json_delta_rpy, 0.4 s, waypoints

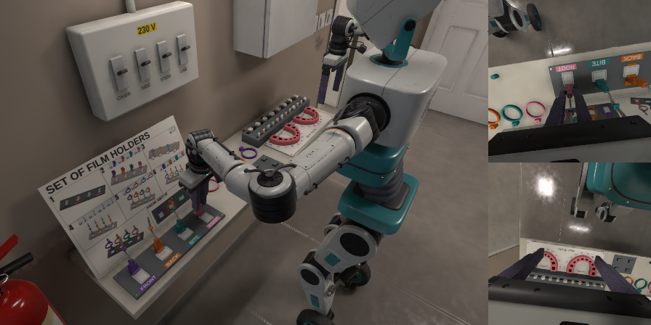R 290 -200 222, 0 0 -100, 0 100 0, 128. L 408 447 60, 14 0 -99, 1 100 0, 21. Base. Camera -111 930 795, 45 -63 -63, -81 -59 2

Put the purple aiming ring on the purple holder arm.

{"right": {"position": {"x": -0.3, "y": -0.4, "z": 0.5}}, "left": {"position": {"x": -9.8, "y": 0.0, "z": 3.7}, "rotation": {"roll": 0.1, "pitch": -0.6, "yaw": 0.6}, "grip": 0.17}, "base": {"forward": -0.1, "left": 0.1, "turn_left": 0.0}}
